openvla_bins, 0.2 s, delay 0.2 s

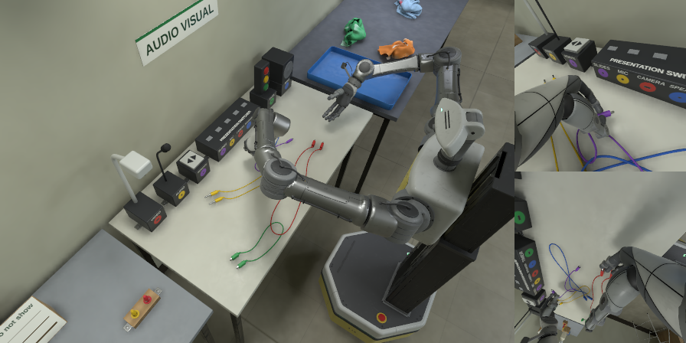R 320 -294 1550, -78 54 -31, 7 57 82, 104, tips 9 -10 133, 25 112 135, 6 113 135, -11 113 131. L -8 -101 1515, 8 28 96, 94 -35 3, 0, tips 18 -39 122, 19 -59 123, 7 -49 68, -11 -46 60. Base. Camera 1206, 0 -61 -79

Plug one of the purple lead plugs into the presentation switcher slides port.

128 128 128 128 128 128 255 128 128 128 128 128 128 128 128 128 128 128 128 114 134 122 128 98 107 1 128 128 128 128 128 128 128 128 128 128 128 128 128 128 128
